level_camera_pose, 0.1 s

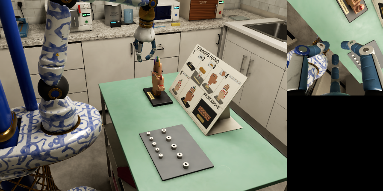R -4 431 1055, -10 99 14, 64 17 -75, 30, tips 0 -23 147, 20 11 147, -20 12 146. Base. Camera 715, 0 52 86, 100 -1 0
R499608514490599514564517425030t500500500i500500500m500500500 B500500500

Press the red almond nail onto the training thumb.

done
